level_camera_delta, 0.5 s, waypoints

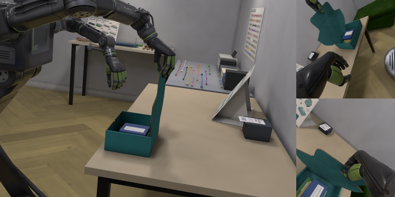R 83 240 1284, 3 100 -1, 99 -3 -13, 0, tips 15 40 124, 17 51 124, 4 52 125, -12 52 122, -28 51 110. L -132 387 1616, 0 100 1, -61 -1 79, 24, tips 15 -27 124, 21 -67 126, 3 -67 126, -13 -67 122, -28 -70 109. Base. Camera 1293, 3 26 97, 99 -11 0

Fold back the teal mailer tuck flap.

R496503499495501460500t505535482i502485492m501491495r501496498l502498499 L500500500500500500501t500500500i500500500m500500500r500500500l500500500 B500500500
